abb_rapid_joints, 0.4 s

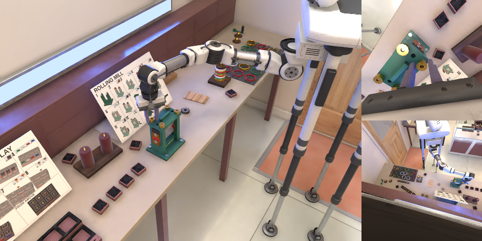R joints -5 99 -91 55 -81 95 -65, 800 357 203, -1 0 -100, 83 57 -1, 30. Torso joints 632. Base. Camera 440 1343 1110, 17 -73 -66, -97 -23 0
MoveAbsJ [-4.6,99.5,-90.7,54.9,-81.3,95.0,-64.6], vmax, fine, tool0;
g_MoveTo 29.7;
Set_torso [631.7];
Set_base [0.0,0.0,0.0];

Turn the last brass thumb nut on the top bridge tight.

MoveAbsJ [-4.8,98.7,-89.2,54.8,-82.9,95.8,-119.9], vmax, fine, tool0;
Set_base [0.0,-0.1,0.0];
